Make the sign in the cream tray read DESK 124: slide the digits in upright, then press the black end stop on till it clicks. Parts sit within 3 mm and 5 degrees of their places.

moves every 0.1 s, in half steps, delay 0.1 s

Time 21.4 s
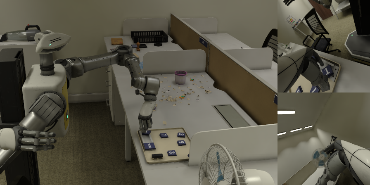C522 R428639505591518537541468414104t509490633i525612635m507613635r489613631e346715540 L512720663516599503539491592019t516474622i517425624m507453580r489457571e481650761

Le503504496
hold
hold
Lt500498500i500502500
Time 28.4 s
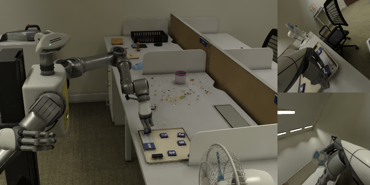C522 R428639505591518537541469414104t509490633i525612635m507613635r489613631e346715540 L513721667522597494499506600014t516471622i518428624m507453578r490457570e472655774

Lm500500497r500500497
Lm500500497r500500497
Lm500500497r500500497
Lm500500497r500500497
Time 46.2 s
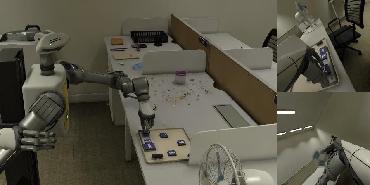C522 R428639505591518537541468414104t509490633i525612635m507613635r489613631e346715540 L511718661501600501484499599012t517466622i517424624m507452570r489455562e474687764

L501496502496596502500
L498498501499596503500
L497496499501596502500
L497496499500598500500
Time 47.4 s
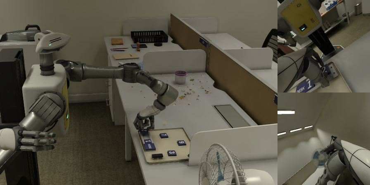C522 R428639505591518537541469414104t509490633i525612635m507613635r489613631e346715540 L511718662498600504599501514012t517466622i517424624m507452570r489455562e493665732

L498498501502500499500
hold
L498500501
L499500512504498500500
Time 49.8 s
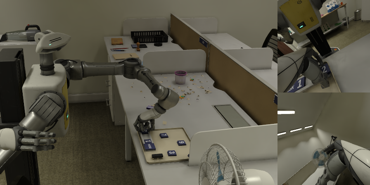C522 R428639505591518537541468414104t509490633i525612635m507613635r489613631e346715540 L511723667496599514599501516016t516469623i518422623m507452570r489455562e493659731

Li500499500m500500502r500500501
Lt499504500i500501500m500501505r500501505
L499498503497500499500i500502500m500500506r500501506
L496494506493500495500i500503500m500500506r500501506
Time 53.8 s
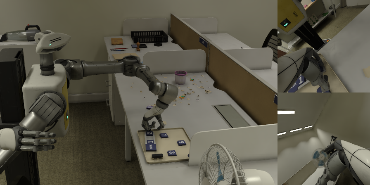C522 R428639505591518537541469414104t509490633i525612635m507613635r489613631e346715540 L523722667520598500598480501019t515475623i517425623m507453580r489456571e492657735

L503498471
L502498474
L500498482
hold
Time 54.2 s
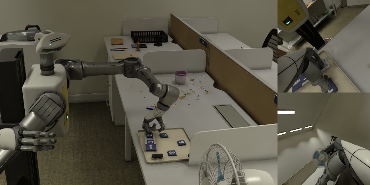C522 R428639505591518537541469414104t509490633i525612635m507613635r489613631e346715540 L524722661520598501598480501019t515475623i517425623m507453580r489456571e493657730

L497500499
hold
hold
L497498490
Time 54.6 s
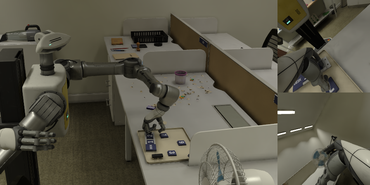C522 R428639505591518537541468414104t509490633i525612635m507613635r489613631e346715540 L524722661520598500598480501019t515475623i517425623m507453580r489456571e494658729

L497498481
L498498474
L498498474
L497498481e504492482
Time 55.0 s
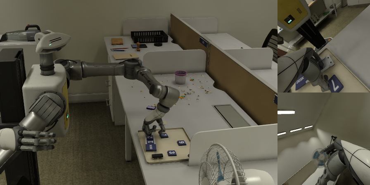C522 R428639505591518537541469414104t509490633i525612635m507613635r489613631e346715540 L523722656520598500598480501019t515475623i517425623m507453580r489456571e494658725

L497498490e502494490
L499498498
hold
Li500499501
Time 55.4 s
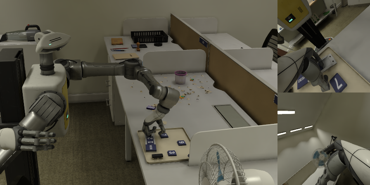C522 R428639505591518537541468414104t509490633i525612635m507613635r489613631e346715540 L523722655520598500598480501019t515475623i517425624m507453580r489456571e494657724

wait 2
L498494501500500504500
L500488500499500512500
L505480497498498523500
L509476495498492532500
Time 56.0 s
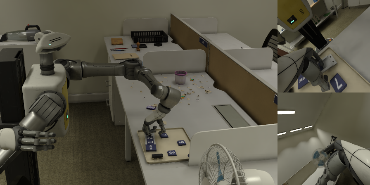C522 R428639505591518537541468414104t509490633i525612635m507613635r489613631e346715540 L523721654514599500599486501020t515475623i517424624m507453580r489456571e495658720

L507482496498468521500i500500499
L500494500499440507500e496498536
L497498504500416500500
L497498504499402498500e482494597
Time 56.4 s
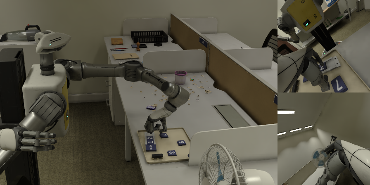C522 R428639505591518537541469414104t509490633i525612635m507613635r489613631e346714540 L524718653501600501595499532020t515475623i517424623m507453580r489456571e494658725

L496498502497396499500
L496496502496396500500e470478600
L497498504496394500500
L497498504496396497500
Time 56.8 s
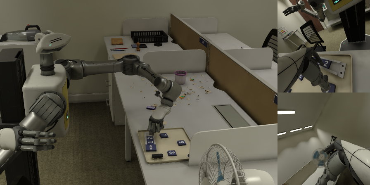C522 R428639505591518537541469414104t509490633i525612635m507613635r489613631e346715540 L524718654500600502547498588020t515475623i517424623m507453580r489456571e489653746

L496498502496408497500e472436550
L496498500496422497500e476420528
L496498500496428497500e482444518
L492498502497430499500e486510530
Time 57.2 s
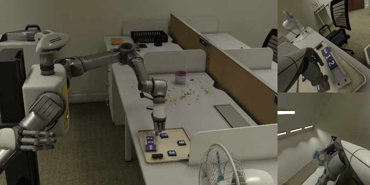C522 R428639505591518537541469414104t509490633i525612635m507613635r489613631e346715540 L525718654500600502484498599020t515475623i517424623m507453580r489456571e484639753

L492500502496428500500e491554531
L496500502496420497500
L497498499498410496500
L496498497498406496500
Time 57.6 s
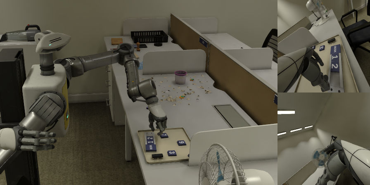C522 R428639506591518537541468414104t509490633i525612635m507613635r489613631e346715540 L524718654499600501433499574020t515475623i517424623m507453580r489456571e484651756

L495498498498412496500
L504494491497428499500e526514449
L527490473494452505500
L551484454489470510500
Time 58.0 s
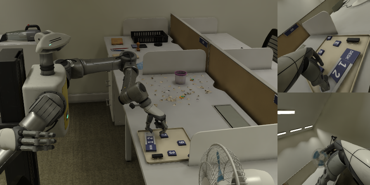C522 R428639505591518537541468414104t509490633i525612635m507613635r489613631e346714540 L526717652499600498403499524020t515475623i517424623m507453580r489456571e489655746

L563482443485474510500
L570482435484472508500
L572486434482470505500
L570492435482472500500e519514423
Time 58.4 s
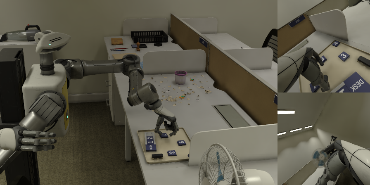C522 R428639505591518537541469414104t509490633i525612635m507613635r489613631e346715540 L539714639492599487400492504020t515475623i517424623m507453580r489456571e493658731

L570500435481472494500
L569508433483470489500
L569510433483470484500
L560512442485474483500
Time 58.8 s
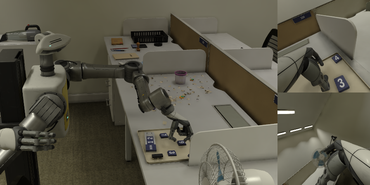C522 R428639505591518537541469414104t509490633i525612635m507613635r489613631e345715539 L555715623499596473402494484020t515475623i517424623m507453580r489456571e495663714

L543508458489482488500
L527504473493488490500e496510462
hold
L502500499
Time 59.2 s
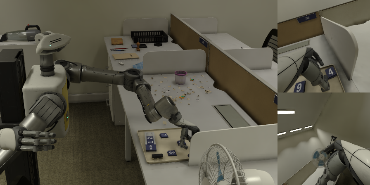C522 R428639505591518537541468414104t509490633i525612635m507613635r489613631e346714540 L564717615509594467404499472020t515475623i517424623m507453580r489456571e495666705

hold
hold
L497506490
L498516479
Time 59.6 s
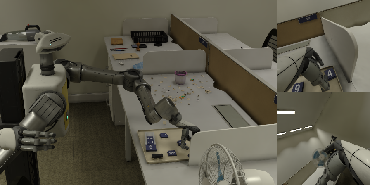C522 R428639505591518537541468414104t509490633i525612635m507613635r489613631e346715540 L564717614510594467404500472020t515475623i517424623m507453580r489456571e495667704

L497522477
L497522481
L500518491
L499514498
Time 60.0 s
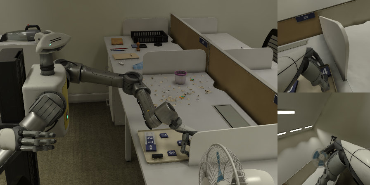C522 R428639505591518537541469414104t509490633i525612635m507613635r489613631e346715540 L564722610510594467404500472020t515475623i517424623m507453580r489456571e494670699

L496508502
L495502503
L492500502
L487500502
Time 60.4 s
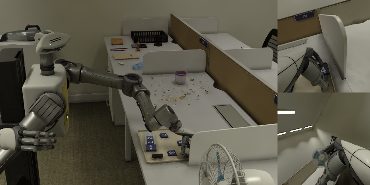C522 R428639505591518537541468414104t509490633i525612635m507613635r489613631e346715540 L564724610510594467404500472020t515475623i517424623m507453580r489456571e494671700

L487498500
L487498502
L492500502500502500500i500501501
hold
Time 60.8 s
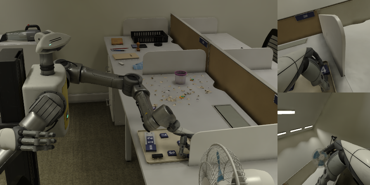C522 R428639505591518537541469414104t509490633i525612635m507613635r489613631e346715540 L562724610510594467404500472020t515475623i517423623m507453580r489456571e494672701

L501498502
L505500502t501498500i500502500
Lt501494500i500501500
hold
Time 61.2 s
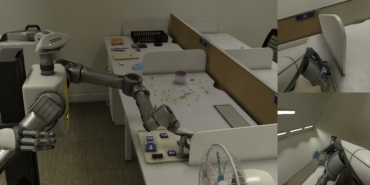C522 R428639505591518537541469414104t509490633i525612635m507613635r489613631e346715540 L563724610510594467404500473018t516474623i517425624m507453580r489456571e494672701

Lt501495500
Lt501494500
Lt500498499i500502499
Lt500497499i500505499m500500497r500500497
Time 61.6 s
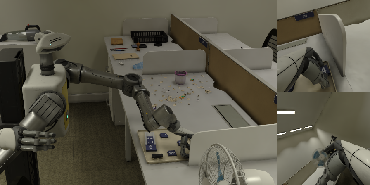C522 R428639505591518537541468414104t509490633i525612635m507613635r489613631e346715540 L563724610510594467404500473012t517467623i517425624m507453580r489456571e494672701

Lt500499499
Lt500497499m500500496r500500497
Lm500500497r500500497
Lt500496499m500500497r500499497
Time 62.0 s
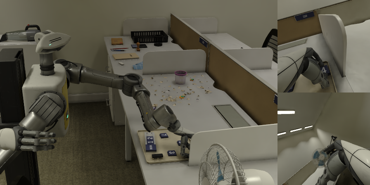C522 R428639505591518537541468414104t509490633i525612635m507613635r489613631e346715540 L563724610510594467404500473012t517468622i517426624m507453577r489456568e494672701

Lt500496499
hold
L498498501
L498492501
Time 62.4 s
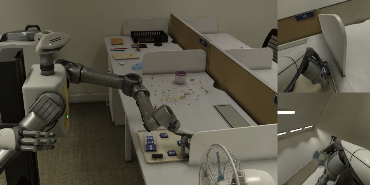C522 R428639505591518537541468414104t509490633i525612635m507613635r489613631e346715540 L563724610510594467404500473012t517468623i517426624m507453574r489455566e494672701

L498484501
L497472504500504500500e505476504
L494464505500508500500
L488470511500520500500
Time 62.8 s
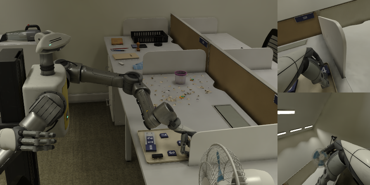C522 R428639505591518537541469414104t509490633i525612635m507613635r489613631e346715540 L562720610509594467403500475012t517468622i517426624m507453574r489455566e494668702

L485482519500530500500
L482492523500536500500
L481494521498540501500
L480492519498540501500t500496499m500499499
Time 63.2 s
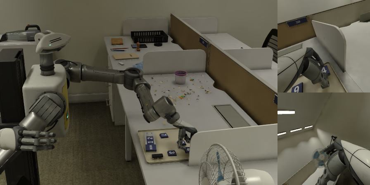C522 R428639505591518537541468414104t509490633i525612635m507613635r489613631e346715540 L559717614501594466400501500012t517468622i517426624m507453574r489455566e495666713

L481492521498540501500t500495499i501505499m500499498r500500499e496486549
L481492521498540501500t500495498i501506498r500500498e497482542
L481492521498538501500t500494499m500500498e498482535
L481494521498538501500t500494498m500500498r500499498e498482530
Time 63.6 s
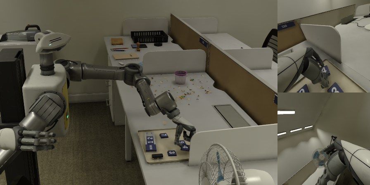C522 R428639505591518537541468414104t509490633i525612635m507613635r489613631e346715540 L555716618491594467404501529012t517468623i517426624m507452572r489455564e494663723

L481494521498538501500t500494499m500500498
L480492519498540501500t500494498
L481492521498540501500
L481492521498540501500
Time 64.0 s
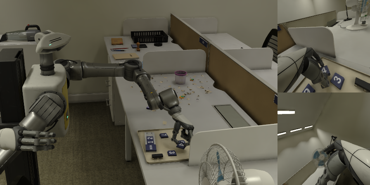C522 R428639505591518537541468414104t509490633i525612635m507613635r489613631e346715540 L550715622481594470417501555012t517468623i517426624m507452570r489454563e494659728

L481492521501538502500
L480492519501538502500
L480494519501540502500
L480494519499540503500
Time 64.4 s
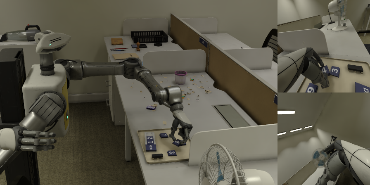C522 R428639505591518537541469414104t509490633i525612635m507613635r489613631e346715540 L546714627473594477436500577012t517468623i517426624m507452570r489454563e493659730

L480494519499538503500
L479494520501538502500
L479494520501540502500
L480494519501540502500
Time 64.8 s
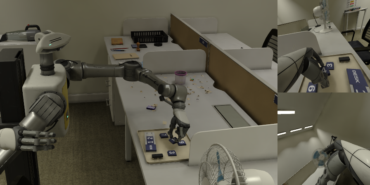C522 R428639505591518537541468414104t509490633i525612635m507613635r489613631e346715540 L542713631467593485460500592012t517468623i517426624m507452570r489454563e493663728

L480494519501540502500
L480496517501540502500
L480498517501540502500e505502466
L478500518501540502500e505498466
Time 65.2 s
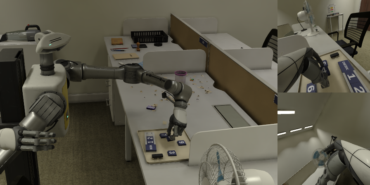C522 R428639505591518537541469414104t509490633i525612635m507613635r489613631e346715540 L539713635464593495488501599012t517468623i517426624m507452570r489454563e494665724

L479500520501540502500
L479502520502538504500
L479504520502538504500
L478502518501540502500
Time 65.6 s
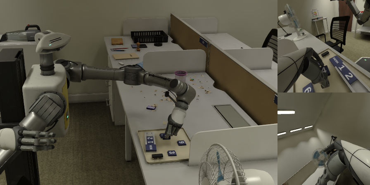C522 R428639505591518537541469414104t509490633i525612635m507613635r489613631e346715540 L535714639463593506517501599012t517468623i517426624m507452570r489454563e495665717

L478502518501540502500
L478504518503540501500
L479504520503540501500
L479502520503540501500
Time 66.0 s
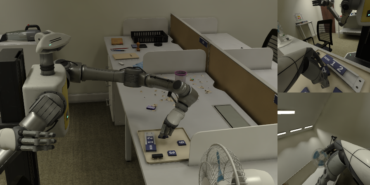C522 R428639505591518537541469414104t509490633i525612635m507613635r489613631e346715540 L531715644466593516545501589012t517468623i517426624m507452570r489454563e495666711

L479502520503540501500e501494463
L478502518503540501500e501488466
L478502518503538501500e502478470
L478502518503538501500t500494498m500500499r500500499e501476475
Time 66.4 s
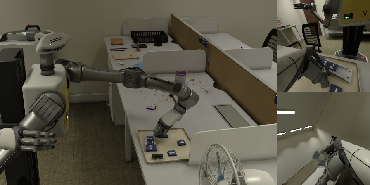C522 R428639505591518537541468414104t509490633i525612635m507613635r489613631e346715540 L527715648472593525568500573012t517468623i517426624m507452570r489454563e495663706

L476502519503540501500t500494498e500476478
L477502521503540501500t500494498e501478479
L479502520503538501500t500494499i501507498e500474482
L479502520501538502500t500494499e500482487
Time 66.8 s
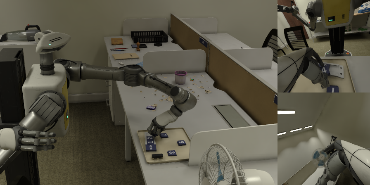C522 R428639505591518537541469414104t509490633i525612635m507613635r489613631e346715540 L523717652481592533586500550012t517468623i517426624m507452569r489454562e495658703

Re502498499 L478500518501540502500t500494498e500476487
Re501500497 L478502518503540501500t500494498e499474489
L479502520502538499500t500494498e502472490
L479502520500538500500t500494498e499476498
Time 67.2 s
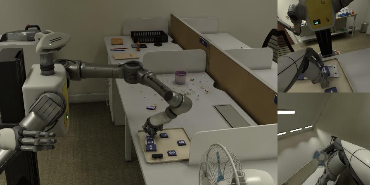C522 R428639505591518537541469414104t509490633i525612635m507613635r489613631e346715540 L519717656491592538597500523013t517468623i517426624m507452569r489454562e495653702

L479502520501536502500t500494498e498476496
L483504515501526502500t500494498e497478495
L489506510500516500500t500494498e499486494
L494502505500508500500t500495498i501505498e500496496
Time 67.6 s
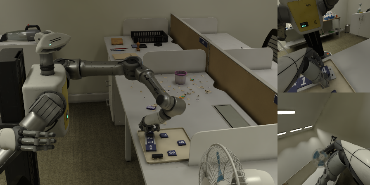C522 R428639505591518537541469414104t509490633i525612635m507613635r489613631e346715540 L516719659498592539600500503013t517468623i517426624m507452569r489454562e495648702

Lt500496499i501504498m500500502r500500501e501498493
Lt500496499m500500503r500501502
Lt500496499r500501503
L499498503502500499500t500496499m500500502
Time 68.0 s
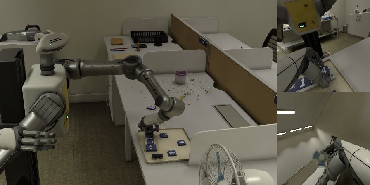C522 R428639505591518537541469414104t509490633i525612635m507613635r489613631e346715540 L516719660499592540600501502013t517468623i518426624m507452572r489455564e495647702

L499498512506500499500
L500500522513500500500
L499502530518500500500
L498504532519498502500e499496485
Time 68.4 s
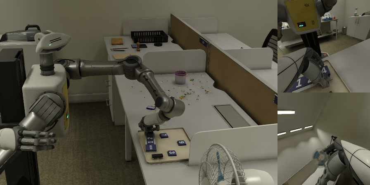C522 R428639505591518537541469414104t509490633i525612635m507613635r489613631e346715540 L517719664499588547600500502013t516468623i518427624m507452573r489455565e495648701

L500502531519498502500e496488479
L500500527518498500500e498492479
L498508510515500499500
L499514498513500500500
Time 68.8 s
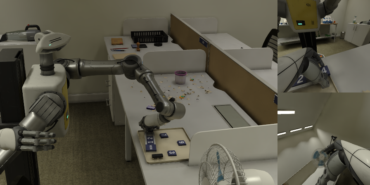C522 R428639505591518537541468414104t509490633i525612635m507613635r489613631e346715540 L517720669498581558600500503013t516468623i518427624m507452573r489455565e494647698

L498512496
L496508497498500501500
L498502496493500499500
L498500492490500498500
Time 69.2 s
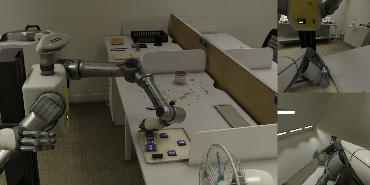C522 R428639505591518537541468414104t509490633i525612635m507613635r489613631e346715540 L517722668498581559600501503013t516468623i518427623m507452573r489455565e494649696

L498500487490500498500
L500500487491500500500t500497499i500503499
L500498491t500499500i500501500
L498498496497500499500t500501500i500499500
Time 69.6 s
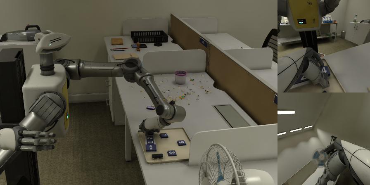C522 R428639505591518537541469414104t509490633i525612635m507613635r489613631e346715540 L517722665498584554600501503013t516468623i518426624m507452573r489455565e494649696

hold
Lt500502500i500499500
Lt499506500i499496500m500500503r500501503
Li499497500m500501505r500501504
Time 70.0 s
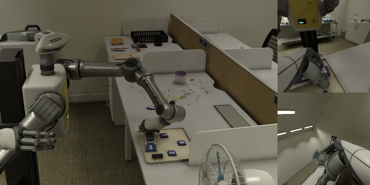C522 R428639505591518537541468414104t509490633i525612635m507613635r489613631e346715540 L517722665498584554600500503016t516471623i518425624m507452574r489456566e494649696

Lt499504499i499499500m500501505r500501505
L497498504497502499500t500501499i500501500m500500504
L496494509488502495500r500500502
L494488514478502493500i500501500e500468554
